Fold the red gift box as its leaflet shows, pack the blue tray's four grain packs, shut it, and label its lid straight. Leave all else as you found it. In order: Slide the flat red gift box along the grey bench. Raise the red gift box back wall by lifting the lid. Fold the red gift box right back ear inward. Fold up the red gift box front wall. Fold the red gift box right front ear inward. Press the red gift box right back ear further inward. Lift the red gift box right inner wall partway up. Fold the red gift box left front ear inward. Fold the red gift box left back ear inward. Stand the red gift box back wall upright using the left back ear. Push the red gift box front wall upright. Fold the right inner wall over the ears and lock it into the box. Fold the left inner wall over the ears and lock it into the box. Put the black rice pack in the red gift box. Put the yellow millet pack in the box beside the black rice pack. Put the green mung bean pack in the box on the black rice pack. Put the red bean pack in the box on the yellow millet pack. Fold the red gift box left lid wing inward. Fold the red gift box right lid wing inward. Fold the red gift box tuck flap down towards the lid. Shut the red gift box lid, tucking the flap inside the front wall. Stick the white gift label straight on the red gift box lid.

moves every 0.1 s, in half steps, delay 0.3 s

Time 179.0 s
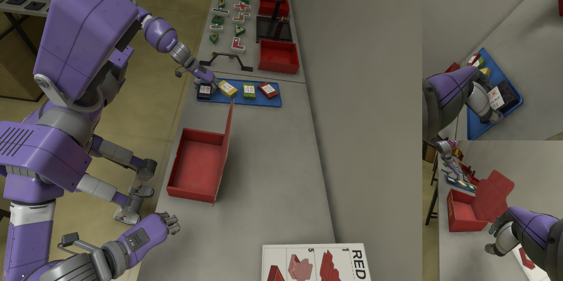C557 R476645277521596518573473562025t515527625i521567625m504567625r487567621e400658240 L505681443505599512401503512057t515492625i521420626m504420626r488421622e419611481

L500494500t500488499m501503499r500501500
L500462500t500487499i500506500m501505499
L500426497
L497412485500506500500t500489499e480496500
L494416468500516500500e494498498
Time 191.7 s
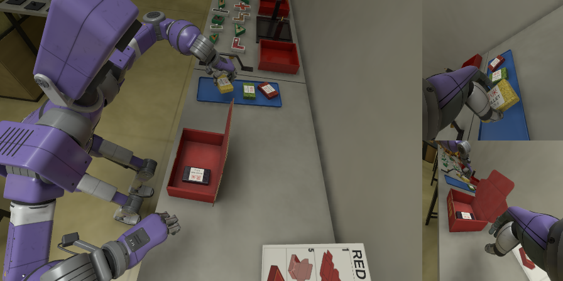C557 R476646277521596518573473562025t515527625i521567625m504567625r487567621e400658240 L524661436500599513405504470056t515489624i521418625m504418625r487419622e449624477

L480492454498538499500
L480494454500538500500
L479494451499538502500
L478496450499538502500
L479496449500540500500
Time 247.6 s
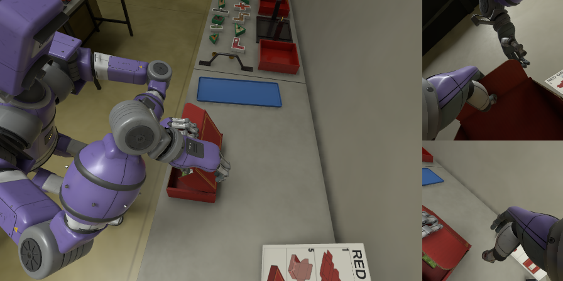C557 R501616306503600500600496505057t515511624i521583625m504583625r488583621e433616265 L494632337597524489476597503000t517452618i521440623m504439623r488437621e457642418

L496490499500498500500t502481490i500512496r500503499e499506494
L497494500t502480490m500508497
L503496500500498497500t502480489m501509496
L508496499499498494500
L518498499499500489500
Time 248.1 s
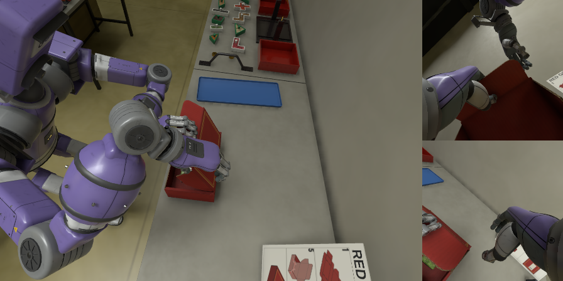C557 R501616306503600500600496505057t515511624i521583625m504583625r488583621e433616265 L493630337596525491475597503000t517452619i521440624m504440625r487438621e457644417

L527500498498500483500
L534502498498500483500
L532504497499500484500
L530506498498500486500
L528508496499500489500e501498496
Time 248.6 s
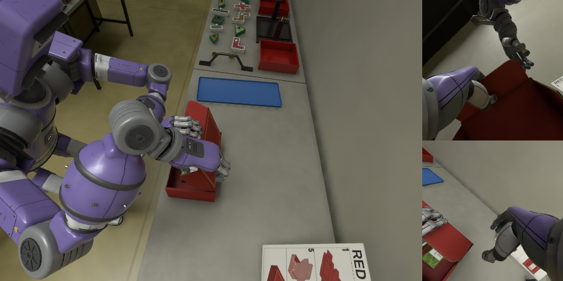C557 R501616306504600500600496505057t515511624i521583625m504583625r488583621e433616265 L498629337598517492483599502000t517452620i521440624m505440625r487438621e456645417

L527510498499500492500t502479488r500502500e501496496
L524516498499500494500
L518516499
hold
Li499515494m500512495r501505499
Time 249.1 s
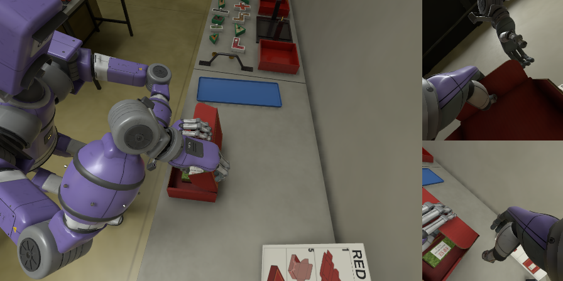C557 R501616306504600500600496505057t515511624i521583625m504583625r488583621e433616265 L505630336599507492493600501000t517451619i521440624m505439625r487438621e456644416

hold
R505502504500502503500t500502500i500498500m500498500r500498500
R516508528500508513500t500505500i500497500m500499500
R528514552501514526500t500502500i500498500m500498500r500498500
R536520565500516533500t500505500i500497500m500498500
R533520563500516533500t500499500i500501500m500499500
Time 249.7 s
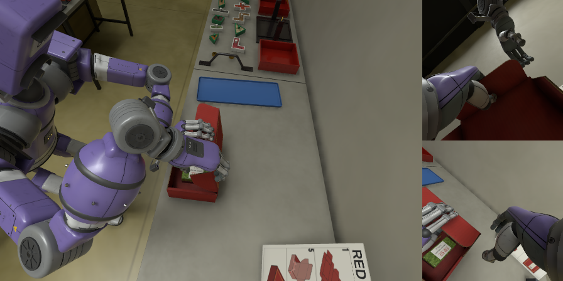C557 R501616306502600501600498504055t515512624i521582625m504582625r488582621e433616265 L506630336599506492494600501000t517450619i520439624m504439625r488437622e456645416

R525526552501514526500i500501500
R520532540501512518500t499500500i500499500m500498500r500497500e514482551 L504514501500500500500e499506502
R513536520500506510500t500505500i500497500m500499500e502492514 L506516499500500497500e498506499
R505532504t500501500i500498500m500498500r500498500e497502490 L507516500499500494500
R501530498t501505500i500497500m500498500e496510482 L507518500499500494500
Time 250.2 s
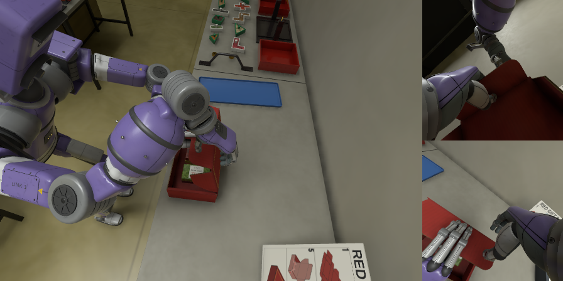C557 R508621322476597503597524491051t515514624i521580625m504581625r488581622e442608286 L506630336599506491494600501000t517450619i520439624m504439625r488437622e456645416

R500530500t500499500i500500501m500499500 L507518500499500494500
R500530500i500501500 L508516499499500494500
R501528498t500499500i500501500 L507514500499500494500i500514495
R500520497
Rt500499500 L507508500
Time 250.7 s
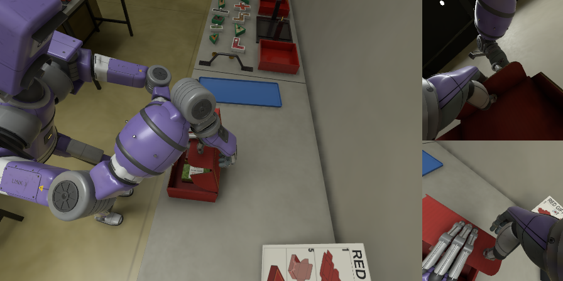C557 R508628323473596503596527489046t515516624i521578626m504578625r488579622e442608287 L507631336600498491502600500000t517451620i520439624m504439625r488438622e456646416

Lt502478486i499513495
hold
L506508499t501483491i500510497m500509497r500502500
R500508500t500500501 L506510499t500494497i500503499m500503499r500501500
R500510500500500497500t500502501i500497500m500497500r500497500 Lt500501500i500499500m500499500r500499500
R500510500499500494500t500502500i500498500m500499500r500496500 L504512501t500501500i500499500r500499500
R498510499499500494500t501508499i500496499m500498499r500494500 L504510501500500503500t500502500i500499500m500499500r500498500
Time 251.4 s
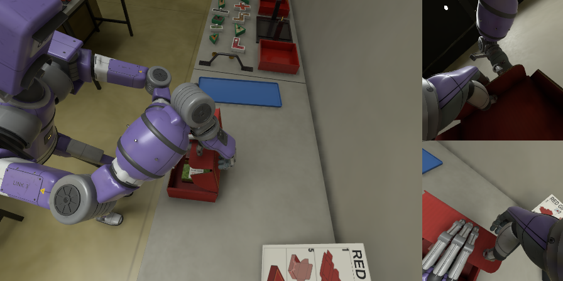C557 R508630323473596503596527489048t515515624i521578626m504578625r488579622e442610286 L507632336600495491505600500000t517452620i521439624m504439625r488439622e456647415

R498510499499500494500 L504510501t500502500i500499500m500499500r500498500
R500510497500500493500m500499500 L504510501502500501500t500507501i500496500m500497500r500496499
R498510499499500492500 L502508501t499512503i500495500m500496500r500497499
L497508500t499513503i501495500m500496500
R498508499498500496500t500503500 L487510500501500508500t499516502i501491500m500491499r500494500
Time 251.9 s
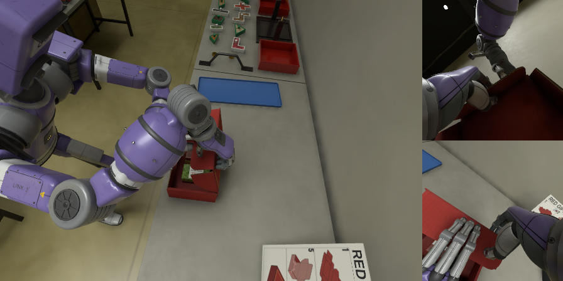C557 R507632323476597503596524489041t515519624i521574625m504576624r488573622e442612284 L507633336600496491504600500005t517455620i521435625m504435625r487436622e456647415

R501506498500500497500 L476512502501502516500t499513501i500493500m500490499r500494500
L470512502501502518500i500497500m500495500r500495500
L475510503502502514500t500505501i500502501m500502501e498500509
Li500503501m500504501
Lt500501500
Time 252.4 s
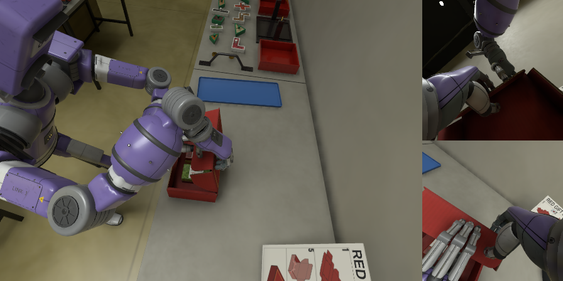C557 R507633323480598502597520489040t515519624i521574625m504575625r488572622e441614281 L505635336600501491499600501035t515474624i521424625m504424624r487429622e455648416

R500500500500500500500
L500500500
hold
R501504498
hold
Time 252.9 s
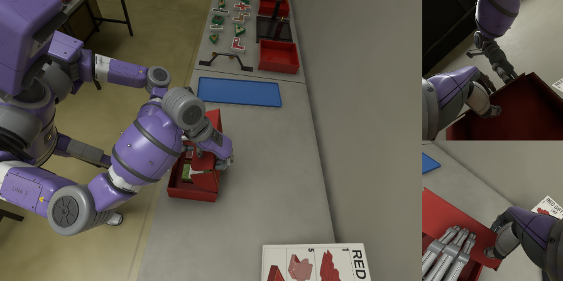C557 R507632323480598502597520489040t515519624i521574625m504575625r488572622e441614281 L501637337599507490493600502038t515479624i521427626m504427625r487426622e455648417

hold
L498500499
R501506498 L496500499499500502500
L484502505498502506500
R501506498 L475504513499502512500
L470494540501502511500
R501506498500500497500 L471480571503502510500i500503499m500501500r500501500e488478574
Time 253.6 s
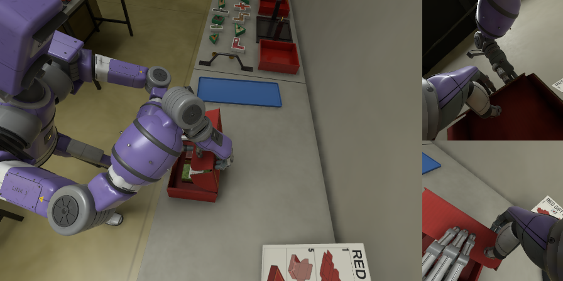C557 R507632323480598502597520489040t515519624i521574625m504575625r488572622e441613281 L500637337599508490492600502038t515479624i521427626m504427625r487426622e455648417

R504506498497500488500 L484478581505506516500r500504500e483464595
R508510499497500475500 L501484571508512526500t500495499i500504499m500502499r500507500e476454600
R510512497497500465500 L513488563511516531500t500498500i500502500m500503500r500502500e468448601
R510512497497500465500 L515490559513516533500t500496500i500503500m500505500r500505500e460444598
R510512497496500466500 L515492559512516534500i500503501r500505500e452442592
